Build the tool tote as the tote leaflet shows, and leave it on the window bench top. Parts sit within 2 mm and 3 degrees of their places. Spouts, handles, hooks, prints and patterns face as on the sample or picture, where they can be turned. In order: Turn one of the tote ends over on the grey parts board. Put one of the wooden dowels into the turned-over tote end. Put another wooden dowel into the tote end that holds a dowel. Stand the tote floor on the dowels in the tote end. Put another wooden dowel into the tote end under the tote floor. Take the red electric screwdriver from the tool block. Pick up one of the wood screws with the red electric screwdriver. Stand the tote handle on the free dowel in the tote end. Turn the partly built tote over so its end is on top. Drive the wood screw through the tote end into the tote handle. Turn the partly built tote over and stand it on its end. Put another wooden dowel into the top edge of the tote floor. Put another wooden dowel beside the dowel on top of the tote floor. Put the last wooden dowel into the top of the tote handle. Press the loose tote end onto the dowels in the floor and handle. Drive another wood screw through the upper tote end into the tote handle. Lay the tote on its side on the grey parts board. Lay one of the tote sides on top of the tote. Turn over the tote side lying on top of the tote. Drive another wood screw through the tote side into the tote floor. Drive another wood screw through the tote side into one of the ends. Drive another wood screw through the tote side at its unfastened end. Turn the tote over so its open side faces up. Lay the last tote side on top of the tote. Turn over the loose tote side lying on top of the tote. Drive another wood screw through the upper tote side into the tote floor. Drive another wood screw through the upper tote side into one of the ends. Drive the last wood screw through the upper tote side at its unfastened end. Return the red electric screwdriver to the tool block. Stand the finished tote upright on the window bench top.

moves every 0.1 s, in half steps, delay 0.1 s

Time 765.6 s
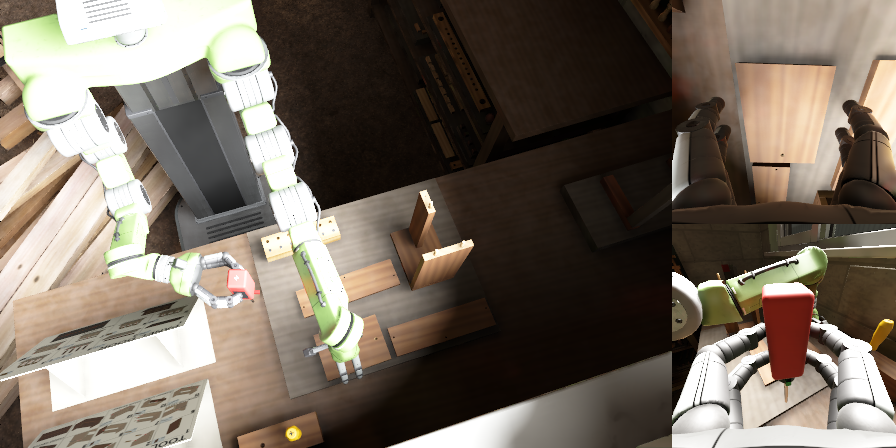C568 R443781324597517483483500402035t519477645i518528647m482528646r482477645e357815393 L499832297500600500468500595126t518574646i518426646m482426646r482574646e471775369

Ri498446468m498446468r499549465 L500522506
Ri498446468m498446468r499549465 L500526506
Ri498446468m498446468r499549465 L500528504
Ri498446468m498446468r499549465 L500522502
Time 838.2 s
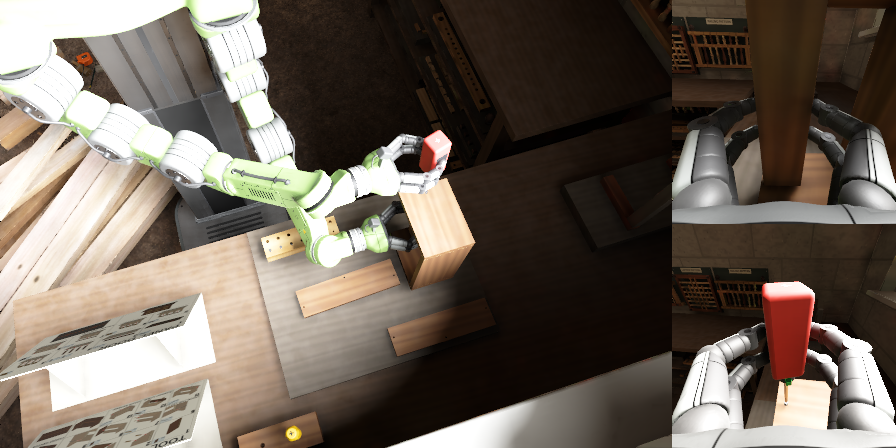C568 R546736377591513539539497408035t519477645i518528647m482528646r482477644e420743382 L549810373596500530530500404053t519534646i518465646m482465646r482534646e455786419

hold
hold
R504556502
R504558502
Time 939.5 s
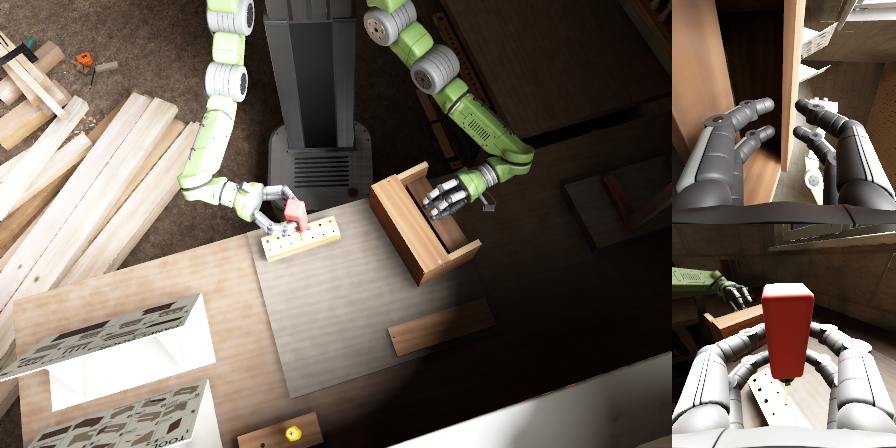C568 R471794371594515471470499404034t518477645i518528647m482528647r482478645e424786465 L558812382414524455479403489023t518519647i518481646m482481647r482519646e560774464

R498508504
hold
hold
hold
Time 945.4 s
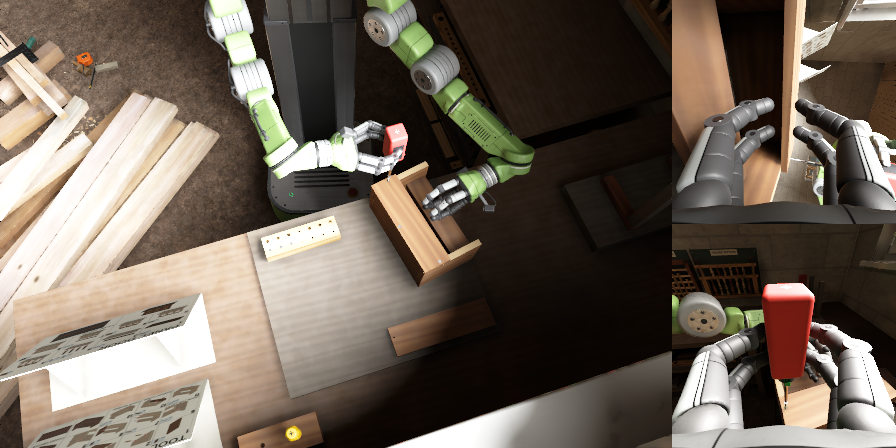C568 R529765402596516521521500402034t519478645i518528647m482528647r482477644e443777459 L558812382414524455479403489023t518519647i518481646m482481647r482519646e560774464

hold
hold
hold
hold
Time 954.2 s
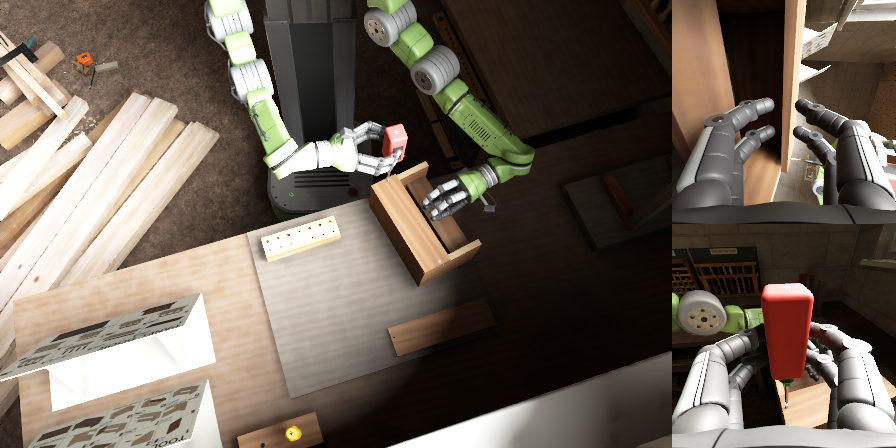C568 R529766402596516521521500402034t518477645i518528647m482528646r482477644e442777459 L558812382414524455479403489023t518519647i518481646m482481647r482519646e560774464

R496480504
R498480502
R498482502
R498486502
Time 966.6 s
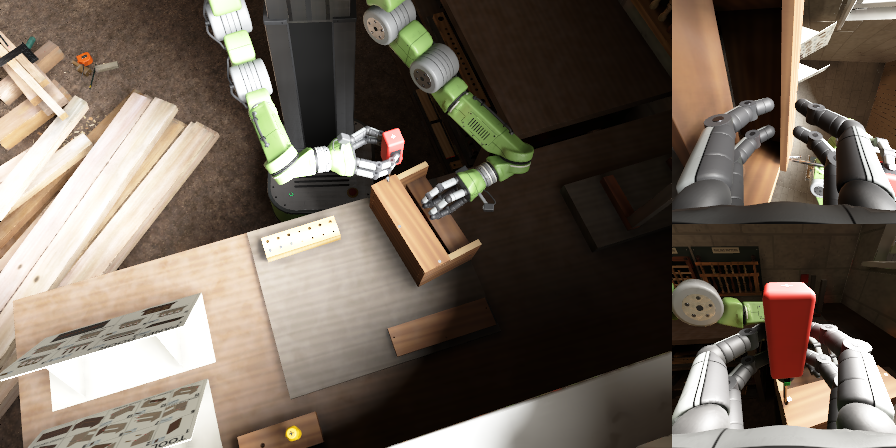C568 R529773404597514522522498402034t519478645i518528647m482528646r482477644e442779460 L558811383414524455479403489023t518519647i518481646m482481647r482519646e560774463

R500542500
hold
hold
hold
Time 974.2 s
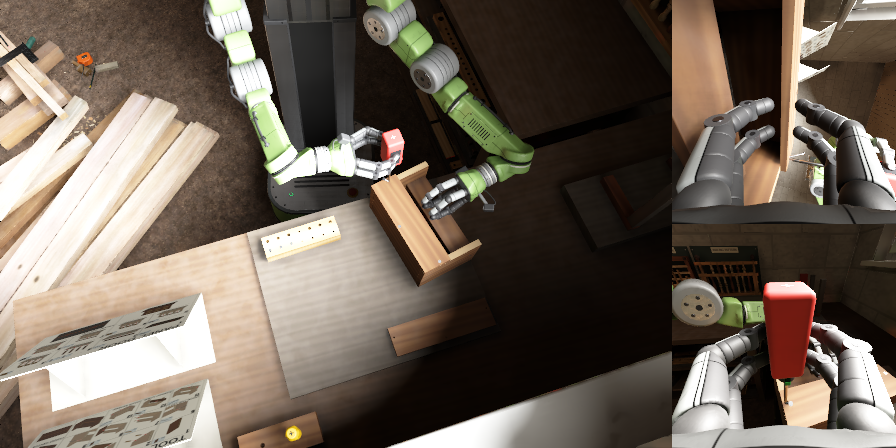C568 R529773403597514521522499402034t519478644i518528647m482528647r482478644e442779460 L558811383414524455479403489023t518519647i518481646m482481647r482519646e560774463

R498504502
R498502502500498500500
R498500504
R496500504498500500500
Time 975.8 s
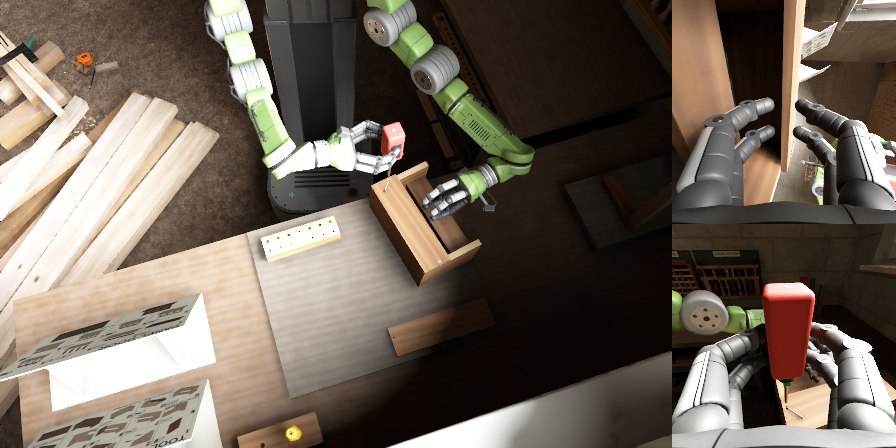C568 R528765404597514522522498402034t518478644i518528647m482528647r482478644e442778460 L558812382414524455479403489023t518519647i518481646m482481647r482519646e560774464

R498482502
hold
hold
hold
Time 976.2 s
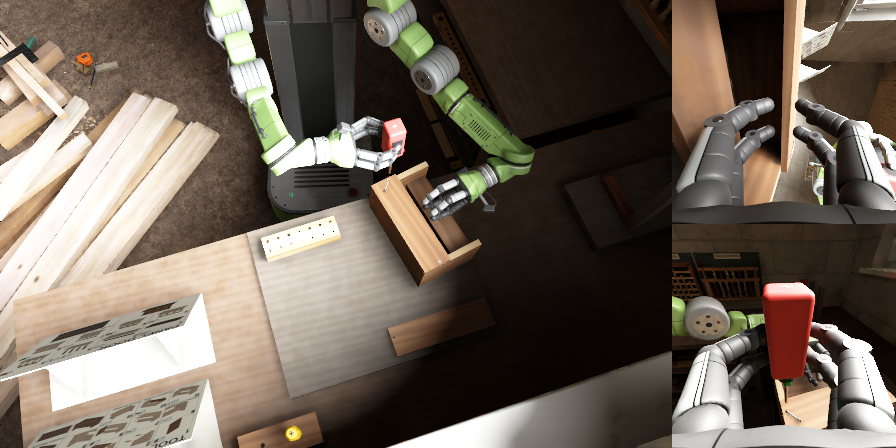C568 R528762403597514522522498402034t518478644i518528647m482528647r482478644e442776459 L558812382414524455479403489023t518519647i518481646m482481647r482519646e560774464

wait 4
R496494502 L498494502
R496480502e500486496 L498482502e502484498
R498462504e500468498 L498464502e502466498
R498450504e502454498 L498450504e502454498
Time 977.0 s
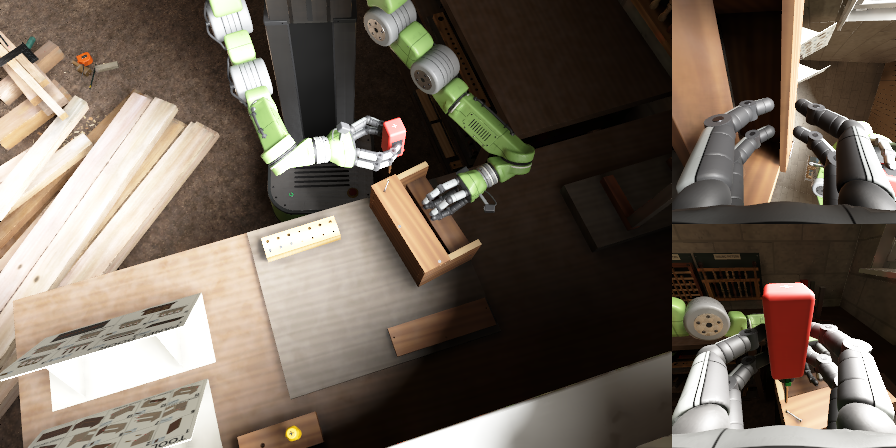C568 R528761403597514522522498402034t518478644i518528647m482528647r482478644e442776459 L558810382414524455479403489023t518519647i518481646m482481647r482519646e560773464

R498444504e502450496 L496444504e500450498
R496442504e502448496 L496442504e500450498
R496446502e500450496 L496448502e502452498
R498460502e500456498 L498458502e504456496
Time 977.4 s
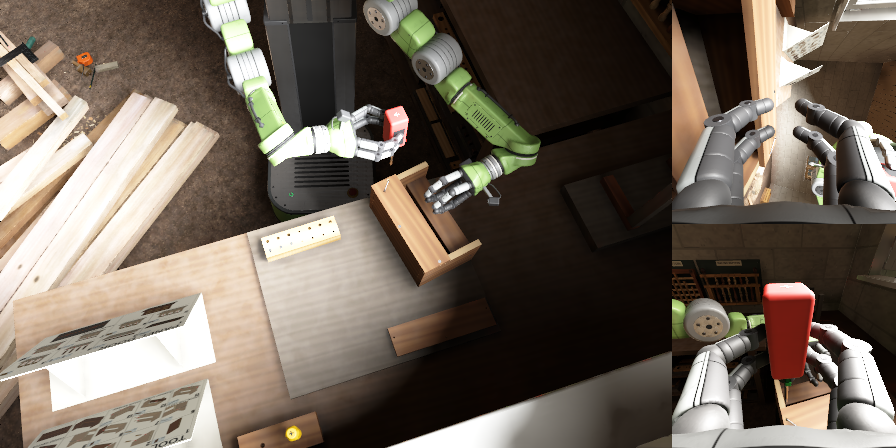C568 R528749404597514522522498402034t518478644i518528647m482528647r482478644e442765459 L558799382414524455479403489023t518519647i518481646m482481647r482519646e560763464

R498474502e500466500 L498474502e504466494
hold
hold
hold
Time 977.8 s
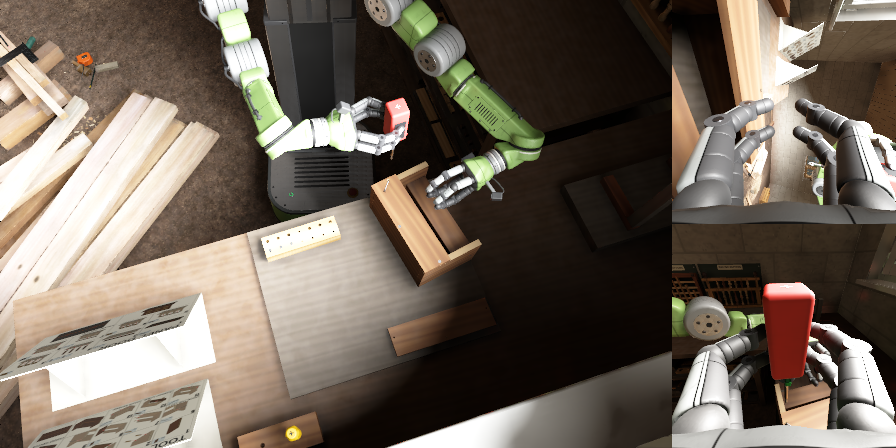C568 R528744404597514522522498402034t518478644i518528647m482528647r482478644e442758459 L558793382414524455479403489023t518519647i518481646m482481647r482519646e560756464

hold
hold
Lt500502501i500498501m500498501r500502501
Lt500514504i500486504m500486504r500514504
Lt500531505i500467505m500466505r500533505
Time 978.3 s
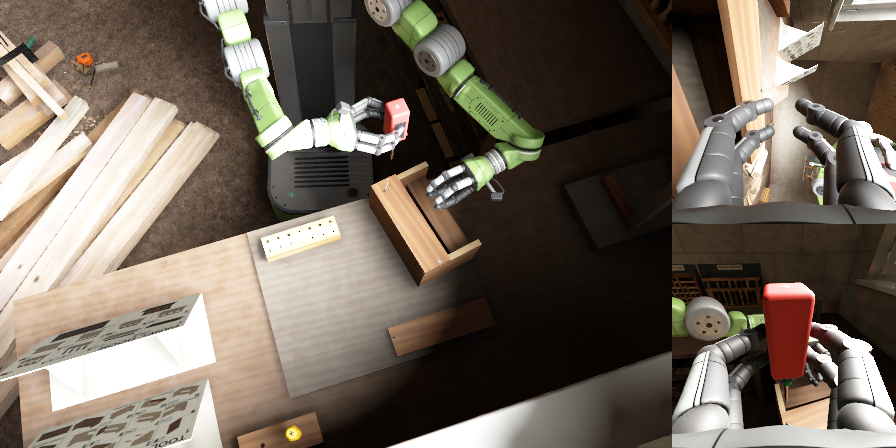C568 R528744403597514522522498402034t518478644i518528647m482528647r482478644e442759459 L558794382414524455479403489025t518521647i518480647m482480647r482520647e560756464

Lt500546500i500454500m500453500r500546500
Lt500541496i500458496m500458496r500542496
hold
hold
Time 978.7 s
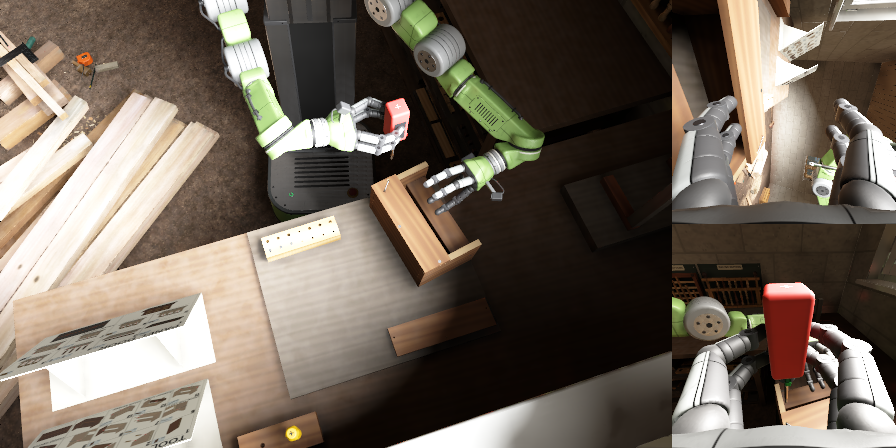C568 R528744403597514522522498402034t518478644i518528647m482528647r482478644e442759459 L558794382414524455479403489120t518569648i518433649m482433649r482567649e560756464

Lt500503499
hold
hold
R480490502500504500500 L494496504500502494500t500491500i500505500m500504500r500495500
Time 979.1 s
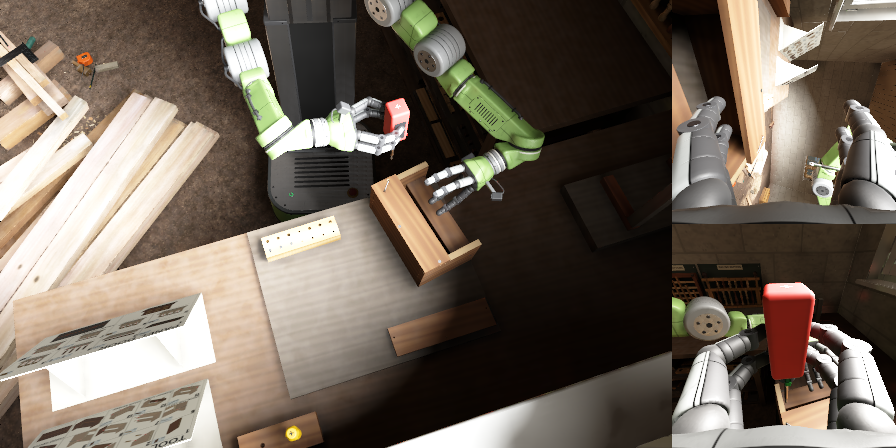C568 R528744403597514522522498402034t518478644i518528647m482528647r482478644e442759459 L558794382414524455479403489126t518575647i518426647m482427647r482574647e560756464

R458482501500510500500 L488494506500502488500t500487500i500511500m500510500r500489500
R428468499500518500500 L478492510498504478500i500512500m500511500r500489500
R402456496500524498500 L470490513497506470500t500492499i500511499m500510499r500490499
R386448492500528498500 L468488513497508466500t500494500i500511500m500510500r500490500
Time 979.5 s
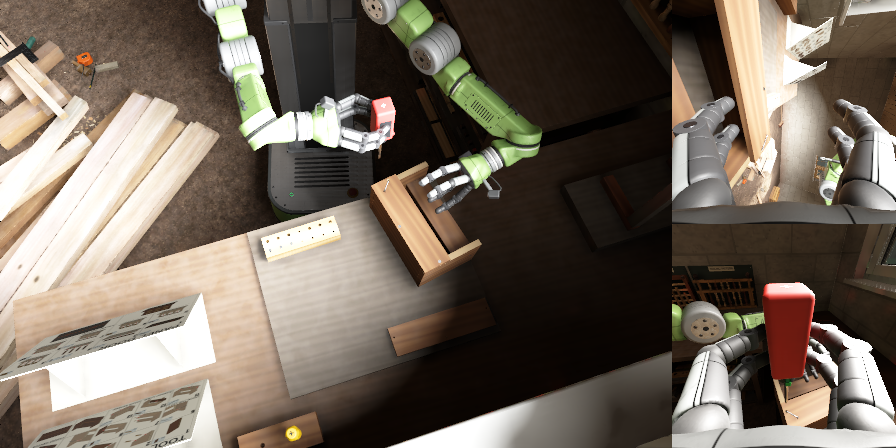C568 R518740402598514512512499401034t518478644i518528647m482528647r482478644e438760463 L556793383416534457468406490109t518562647i518438647m482437647r482563647e557756466

R380450486500530500500 L470490511499510464500t500495500i500512500m500510500r500489500
R380452480500530500500 L474494510501510464500t500495500i500512500m500511500r500488500
R380458476500530500500 L476498510501512464500t500494500i500512498m500511500r500489500
R382466478500532500500 L474500510501514464500t500493500i500512493m500511497r500489495
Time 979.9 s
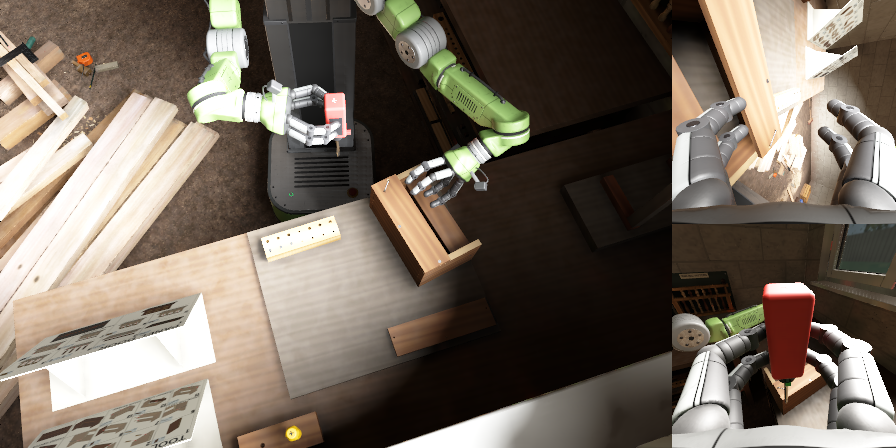C568 R493730398599514490490499400034t518478644i518528647m482528647r482478644e430760470 L550792385425554462444418493088t518555647i518452647m482449647r482550647e550756470

R388474482500534500500 L474500510501514464500t500492500i500513487m500511492r500488490
R404486492500530500500 L474502510501514466500t500492499i500512486m500512486r500488485
R424496501500526500500 L474504512503514466500t500491495i500510490m500511486r500489488
R454502505498518500500 L474506512503516466500t500491492i500510496m500510491r500490493
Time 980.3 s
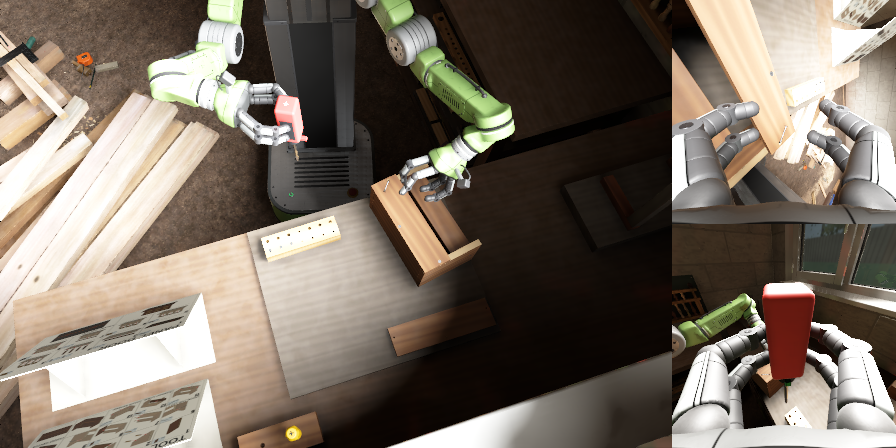C568 R471726394594514468468499405034t518478644i518528647m482528647r482478644e425760476 L545794387438572469424435500061t518545646i518468633m482465637r482534635e544756472

R476504506498510500500 L474506510503518466500t500490488i500510499m500510496r500490497
L474510508505518466500t500488488i500511500m500510499r500489499
L474512508507516468500t500490492i500505500m500511500r500495500
L472512508507516468500t500493496i500505500m500505500r500495500
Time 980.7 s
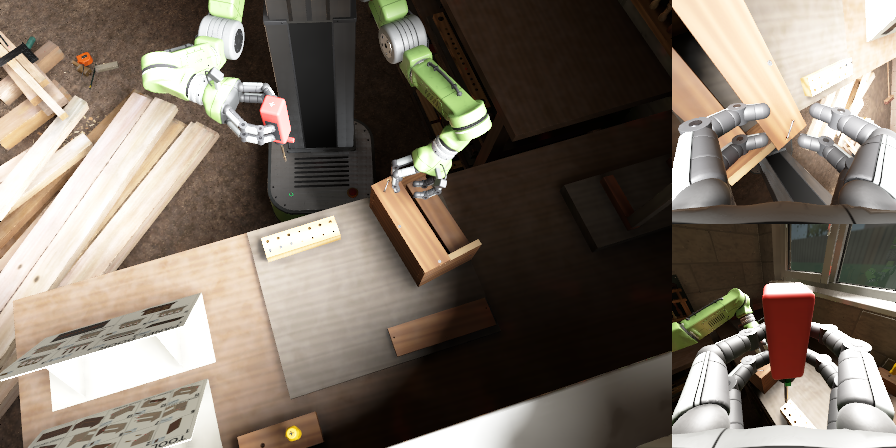C568 R466727395591514462462498408034t518478644i518528647m482528647r482478644e425761480 L540796389453585477412453508039t518533634i518478631m482475631r482524631e539756473

R498498502e500498498 L472512510507518468500t500495499m500505500r500496500e478510494
Re500500498 L470514509509518468500t500495500r500496500e488508496
L472516510509518470500t500492500
L474514508508518472500
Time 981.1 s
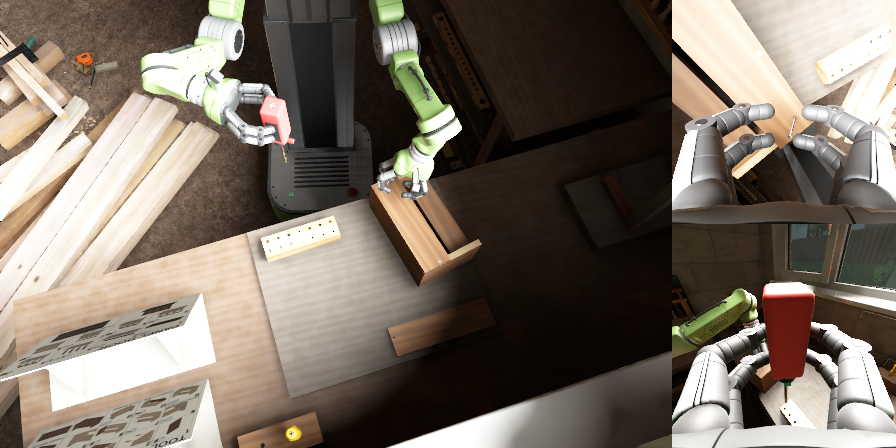C568 R466727394591514462462498408034t518478644i518528647m482528647r482478644e425761480 L534800391474596487405477519025t518524631i518483631m482482631r482518631e534758472

L476516508508516474500t500495500
Ri499445464m499446465r499548470 L476514508508512480500t500500499i500503499m500503499r500497499
Ri499445464m499446465r499548470 L480512508508510482500t500498498i500507497m500507497r500493497
Ri499445464m499446465r499548470 L482512506506510484500t500499500i500501500m500501500r500499500
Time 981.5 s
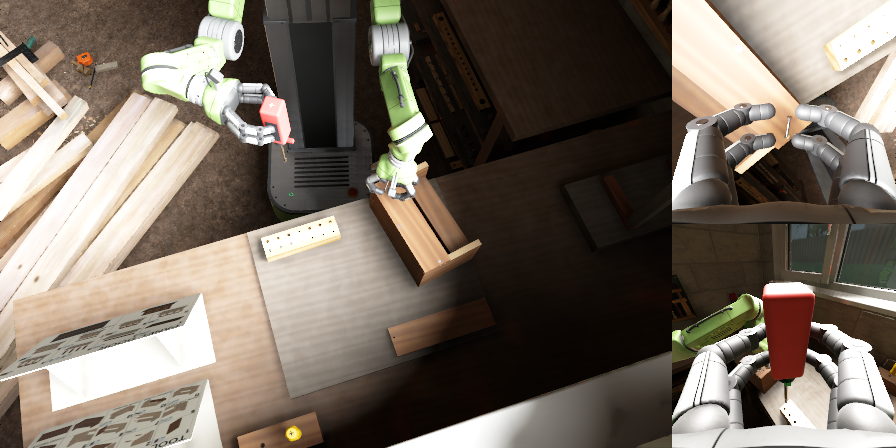C568 R466727394591514462462498408034t518478644i518528647m482528647r482478644e425761480 L530803392490599495404492528019t518519630i518484630m482484630r482516630e530758470

Ri499445464m499446465r499548470 L484512506506510486500i500498501m500498501r500502501
Ri499445464m499446465r499548470 L488508506504508490500
Ri499445464m499446465r499548469 L492504504502504494500
Ri499445464m499446465r499548469
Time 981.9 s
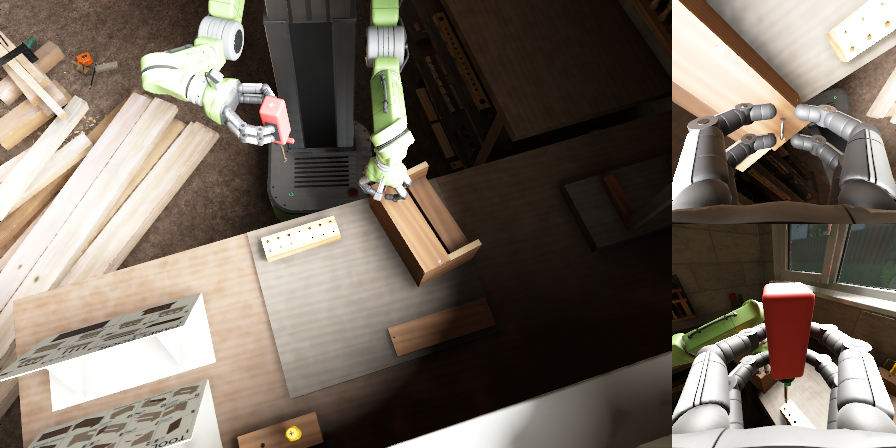C568 R466727394591514462462498408034t518478644i518528647m482528647r482478644e425761480 L527805393500600500406500534017t518517630i518484631m482484630r482516630e528758469

Ri499445464m499446465r499548470 Li500499500m500499500
Ri499445464m499446465r499548470 L500498502500500500500
Ri499445464m499446465r499548469
Ri499445464m499446465r499548469
Ri499445464m499446465r499548469
Ri499445464m499446465r499548469
Ri499445464m499446465r499548469
Ri499445464m499446465r499548469
Ri499445464m499446465r499548469
Rt501537480i499445464m499446465r499548469
Ri499445464m499446465r499548469
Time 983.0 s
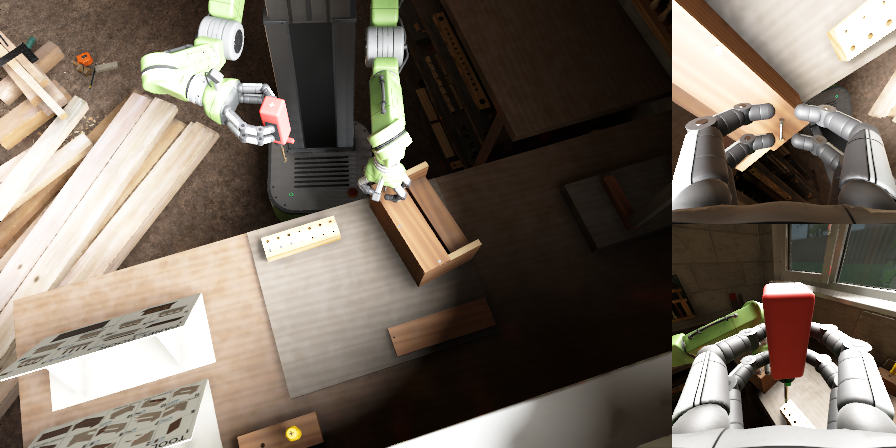C568 R466727394592514462462498408034t518478644i518528647m482528647r482478644e425761480 L527806393500600500406500534018t518517630i518483631m482483631r482517631e527758469

Ri499445464m499446465r499548469
Ri499445464m499446465r499548469
R502498504t500536480i499445464m499446465r499548469
Ri499445464m499446465r499548469 L502500502
R502498504i499445464m499446465r499548469
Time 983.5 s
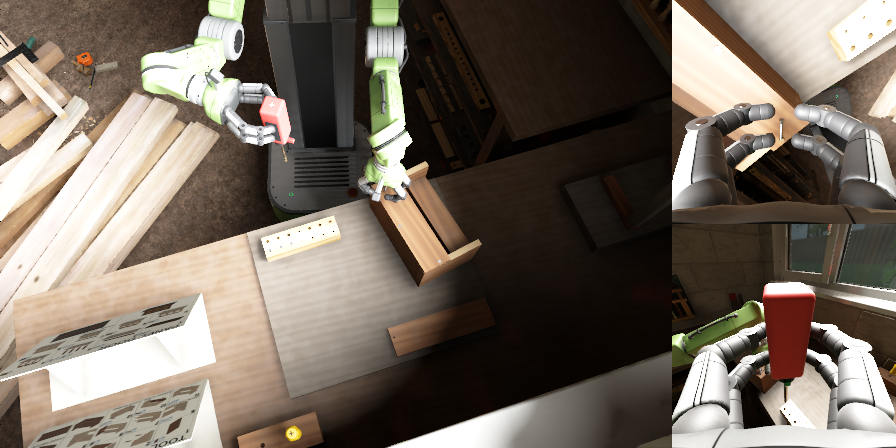C568 R467727394591514462462498408034t519478644i518528647m482528647r482478644e425761480 L527806393500600500406500534018t518517630i518483631m482483631r482517631e527758469

R502496504i499445464m499446465r499548469
Ri499445464m499446465r499548469
Ri499445464m499446465r499548469
Ri499445464m499446465r499548469 L500500504
Ri499445464m499446465r499548469 L500504504
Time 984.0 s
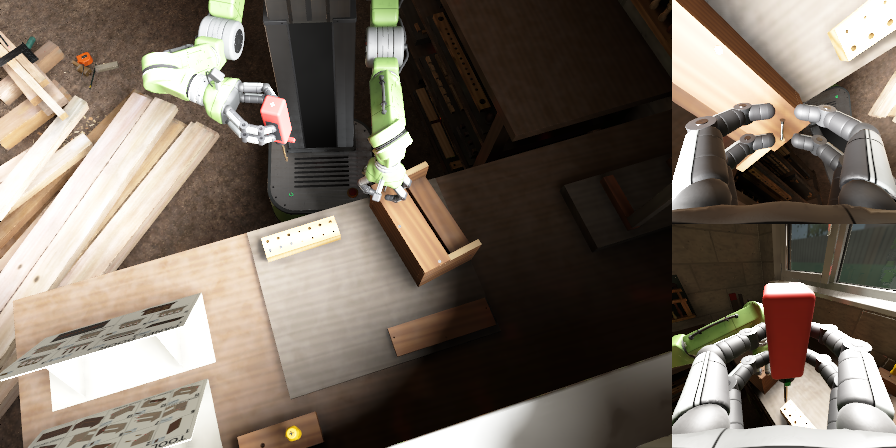C568 R467727395591514462462498408034t519478644i518528647m482528647r482478644e425761480 L527806393500600500406500534018t518517630i518483631m482483631r482517631e527758469

Ri499445464m499446465r499548469 L502510502
Ri499445464m499446465r499548469 L502516502500502500500
Ri499445464m499446465r499548469 L502518502
Ri499445464m499446465r499548469 L502518502
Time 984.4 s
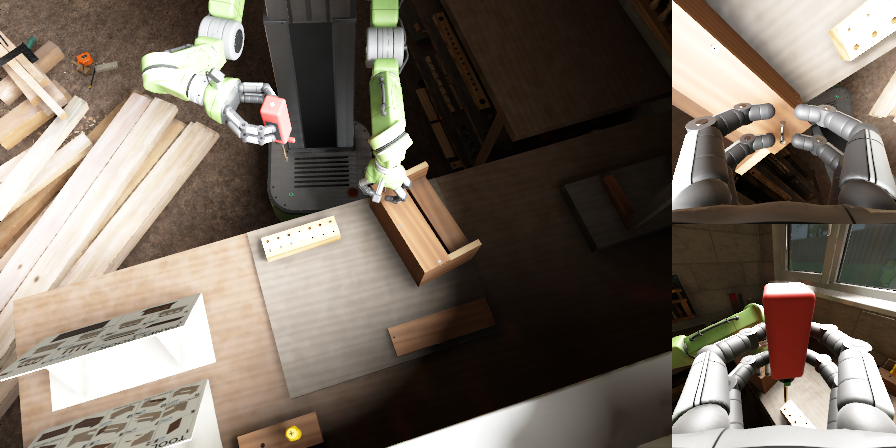C568 R467727395592514462462498408034t519478644i518528647m482528647r482478644e425761480 L527808393500600500406500535018t518517630i518483631m482483631r482517631e527759469

Ri499445464m499446465r499548469 L502516502
R500498504i499445464m499446465r499548469 L502512502
Ri499445464m499446465r499548469 L500510502
Ri499445464m499446465r499548469 L500506502
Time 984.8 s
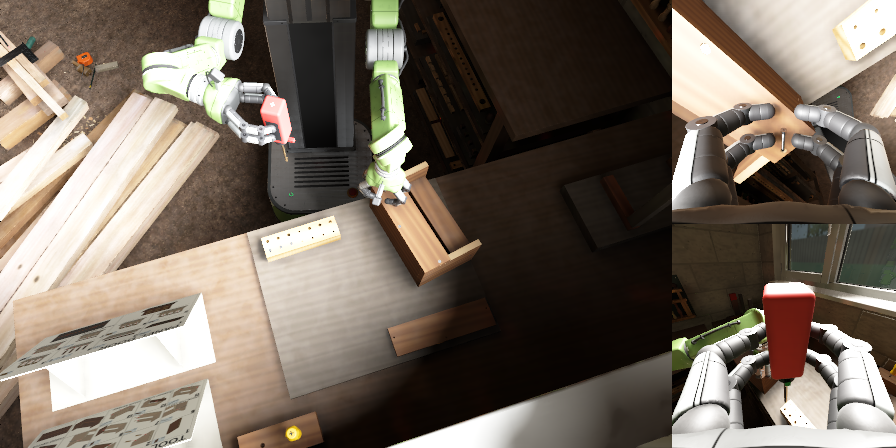C568 R467727395591514462462498408034t519478644i518528647m482528647r482478644e425761480 L527812393500600500406500535018t518517630i518483631m482483631r482517631e527761469

Ri499445464m499446465r499548469
Ri499445464m499446465r499548469
Ri499445464m499446465r499548469 Lr500501501
Ri499445464m499446465r499548469 Lm500500501
Ri499445464m499446465r499548469 Li500499501
Ri499445464m499446465r499548469 Lt500498500i500501501m500501501r500499501
Ri499445464m499446465r499548469 Lt500495500i500504500m500505500r500496500
Ri499445464m499446465r499548469 Lt500495500
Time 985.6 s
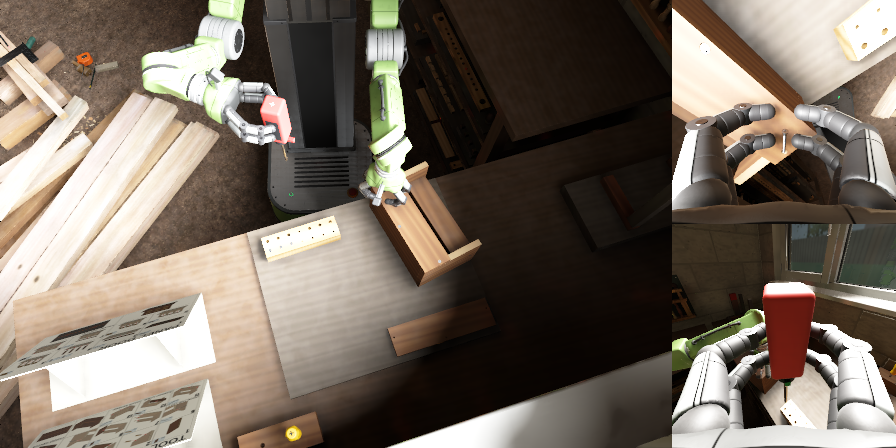C568 R467727395592514462462498407034t519478644i518528647m482528647r482478644e425761480 L528812393501600500406500535018t518517630i518484630m482483630r482517630e527761469

Ri499445464m499446465r499548469 Lt500496500i500505500m500505500r500495500
Ri499445464m499446465r499548469 L500504504t500497500i500504501m500504501r500496501
Ri499445464m499446465r499548469 Lt500497500i500504501m500504501r500496501
Ri499445464m499446465r499548469 Lt500496500i500504501m500504501r500496501
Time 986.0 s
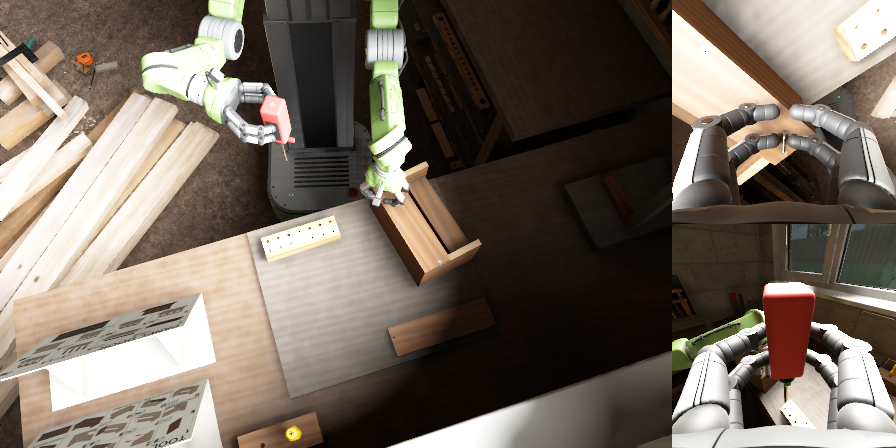C568 R467727395592514462462498408034t519478644i518528647m482528647r482478644e425761480 L527812392500600500406500535009t518513630i518488630m482488630r482512630e527761469

Lt500496500i500505500m500505500r500495500
Lt500495500i500505500m500505500r500495500
Li500504500m500501500r500499500
Lt500495500r500501500
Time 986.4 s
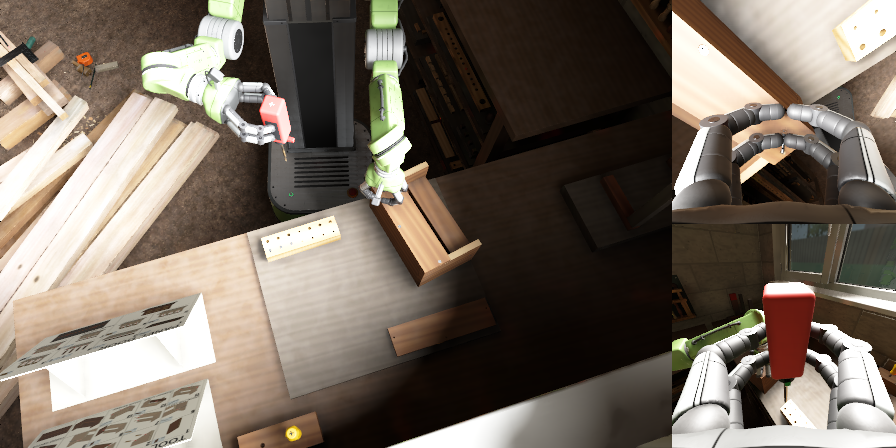C568 R466727395592514462462498408034t519478644i518528647m482528647r482478644e425761480 L527812393500600500406500535002t518510631i518493631m482492631r482508631e527761469

Lt500495499
Lt500498498i500503498m500504498r500496498
Lt500497497i500505497m500506497r500493497
hold
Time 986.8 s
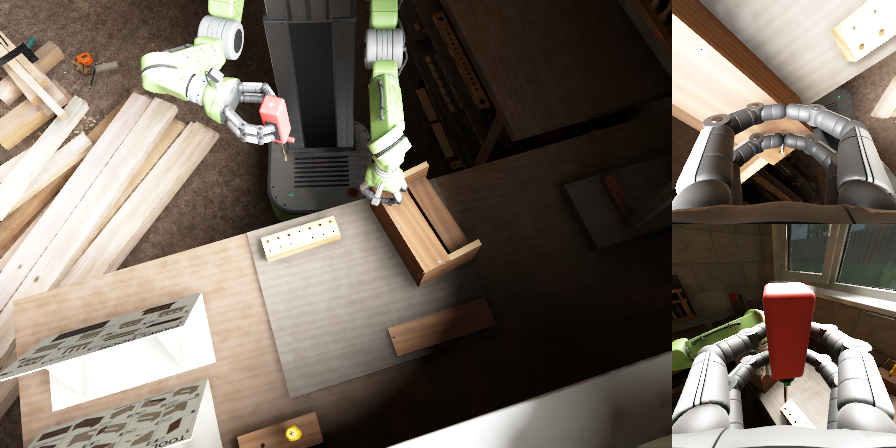C568 R466727395592514462462498408034t519478644i518528647m482528647r482478644e425761480 L527812393500600500406500535000t518508631i518495631m482493631r482509631e527761469

L504504504
L502500504
L502494504
L502488504
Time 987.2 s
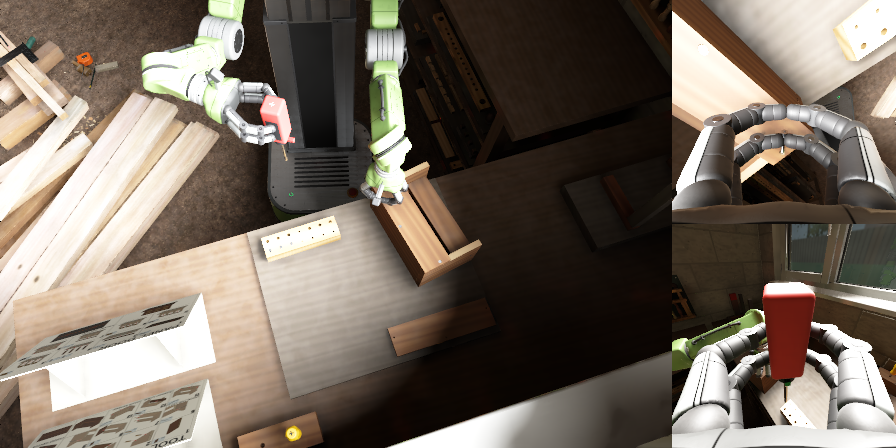C568 R467727395592514462462498407034t519478644i518528647m482528647r482478644e425761480 L527812393500600500406500535000t518508630i518496630m482493630r482508630e527761469

L500482502
L500478502
L500470502
Re500498498 L500464504e500490494
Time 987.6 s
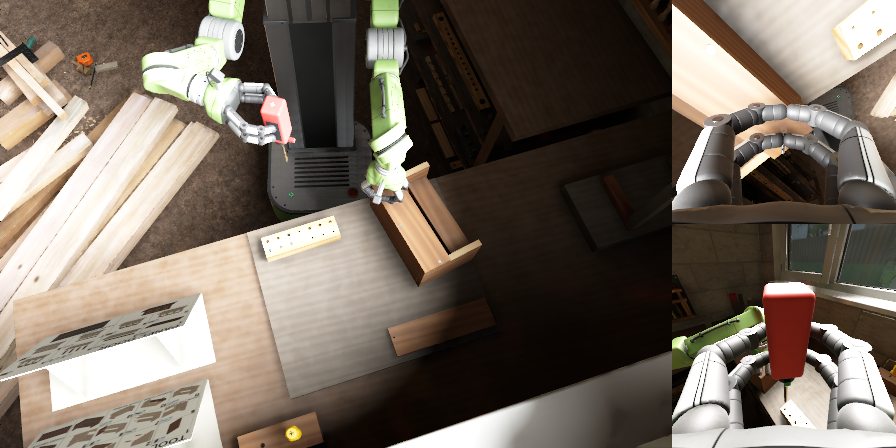C568 R467727395592514462462498407034t519478644i518528647m482528647r482478644e425761480 L528809393500600500406500535000t518508630i518496630m482493631r482507631e527759469

L500458502t500498499i500503499m500505498r500496498e500486494
L500456502t500499499i500502499m500504498r500497498e500482490
Re500504496 L500460502
L500474502r500496498
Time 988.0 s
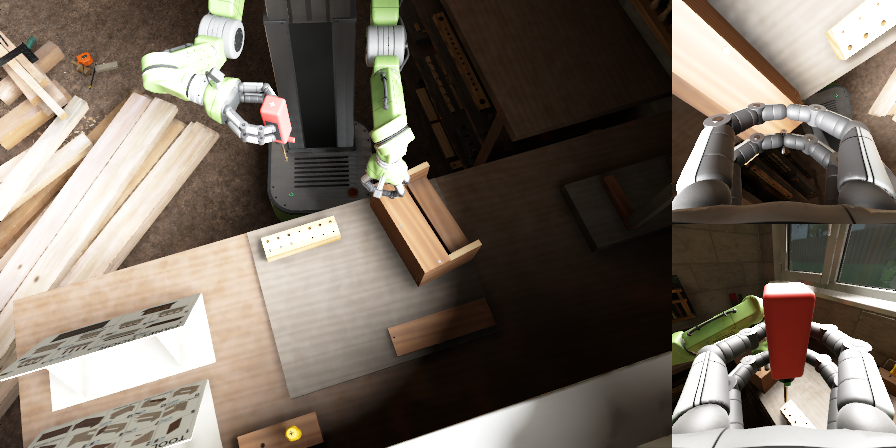C568 R467726395592514462462498407034t519478644i518528647m482528647r482478644e425760481 L527801393500600500406500535000t518508630i518496630m482493631r482507631e528756468

L500486502
hold
Li500501499
hold
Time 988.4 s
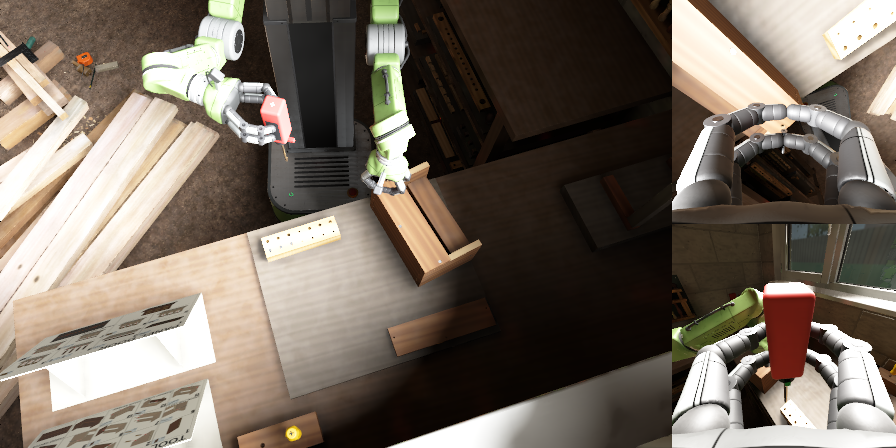C568 R467727395592514462462498408034t519478644i518528647m482528647r482478644e425761480 L527797393500600500406500535000t518509630i518495630m482493631r482507631e527754467

hold
Li500502499
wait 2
L502500506496504506500
L502500508492508514500
L506500512486512526500
L508500514481516534500
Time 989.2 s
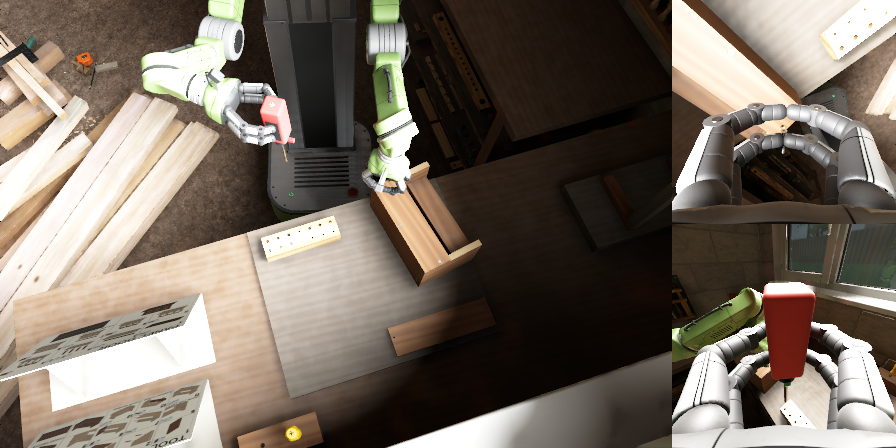C568 R467727394592514462462498407034t519478644i518528647m482528647r482478644e425761480 L527797393497600498407498537000t518509630i518495630m482493631r482507631e528756469

L510500516475520540500
L510502514471522541500
L510502514469522539500
L510502514469520539500
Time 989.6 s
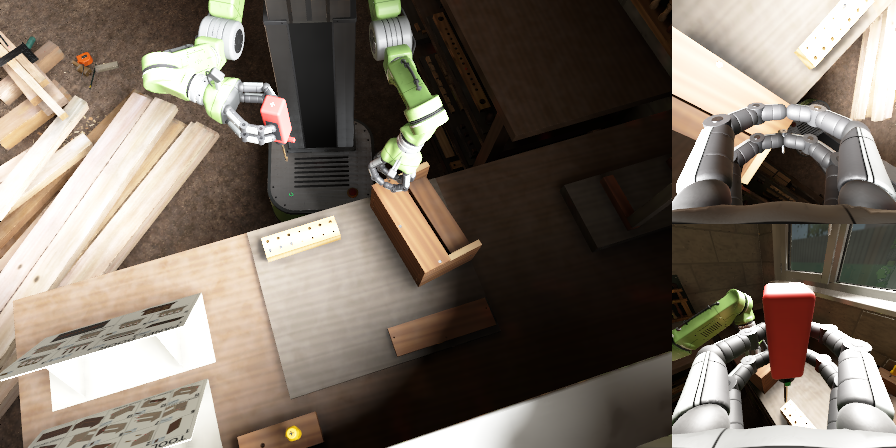C568 R467727395592514462462498407034t519478644i518528647m482528647r482478644e425761480 L528797395468593483417480552000t518509630i518495630m482493631r482507631e532761478

L508504514467520537500
L508504514465518537500
L508504516463516537500
L508504516461516535500
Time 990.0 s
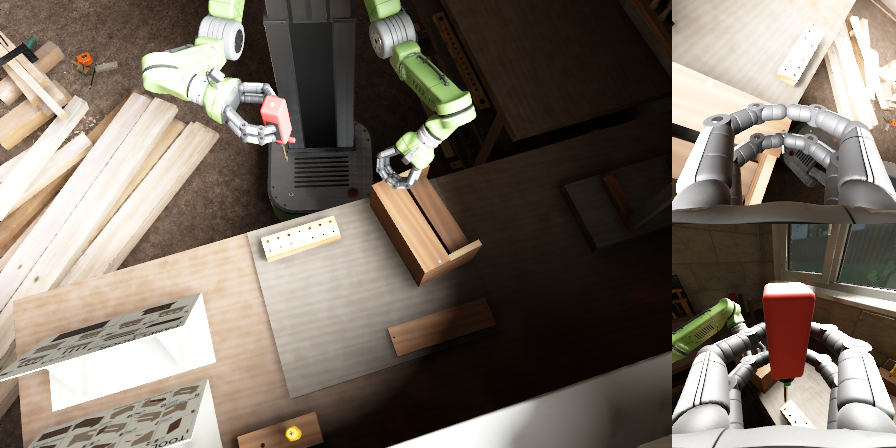C568 R467727395592514462462498407034t519478644i518528647m482528647r482478644e425761480 L529798397441575470432474569000t518509630i518495630m482493631r482507631e534765485

L506504514459514533500
L504504514459512533500
L502504514457510533500
L500506514457508533500
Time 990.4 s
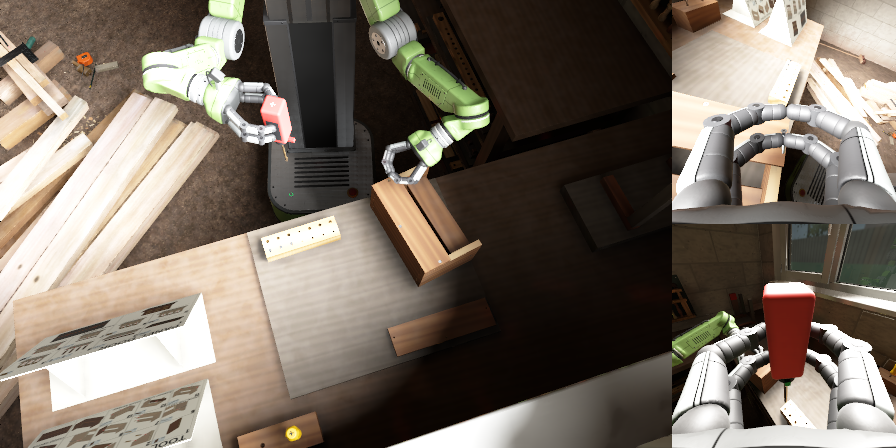C568 R467727395591514462462498407034t519478644i518528647m482528647r482478644e425761480 L530798400421546459446480582000t518509630i518495630m482493631r482507631e534769488

L500504512457506531500
L498504512460504527500
L498502510470502521500
L496502508480502514500
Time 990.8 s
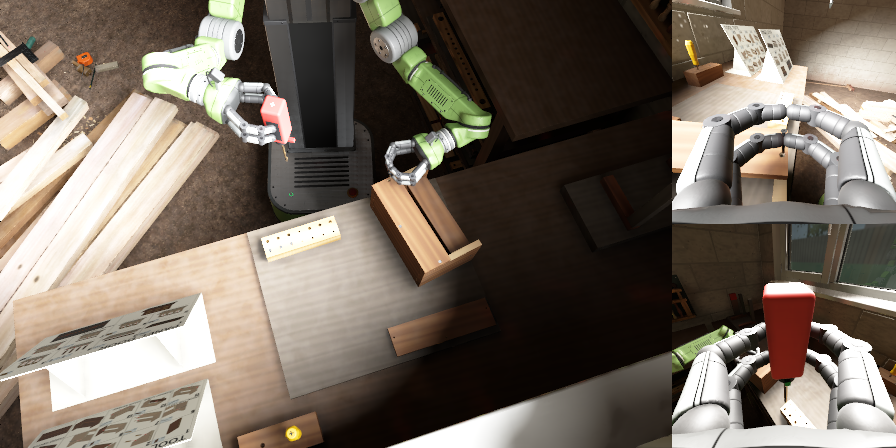C568 R467727395591514462462498408034t519478644i518528647m482528647r482478644e425761480 L530798402412514454453495588000t518509630i518495630m482493631r482507631e536773488

L498500504490502508500
hold
L498500504500500500500
hold
